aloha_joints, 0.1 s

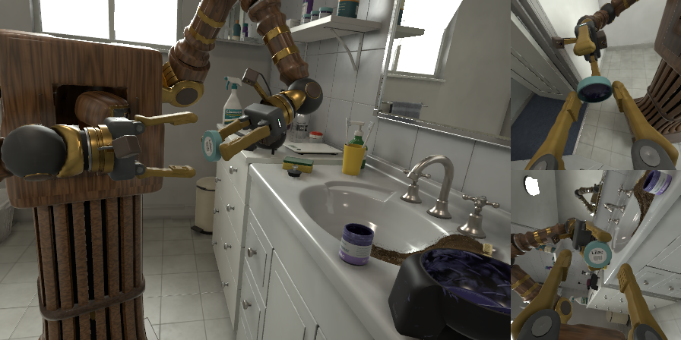R joints 62 32 110 109 129 22 -149, 418 94 165, 0 100 1, 0 1 -100, 76. L joints 144 1 -18 112 69 -83 28, 420 156 162, 0 -90 -45, -100 0 0, 53. Torso joints 330. Camera 922 -125 285, -78 56 -27, 56 82 9
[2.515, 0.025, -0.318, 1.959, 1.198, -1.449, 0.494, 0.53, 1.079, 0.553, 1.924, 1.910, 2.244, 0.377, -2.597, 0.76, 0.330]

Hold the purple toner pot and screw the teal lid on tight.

[2.515, 0.026, -0.318, 1.959, 1.198, -1.449, 0.494, 0.46, 1.086, 0.489, 1.900, 1.872, 2.218, 0.346, -2.592, 0.76, 0.330]
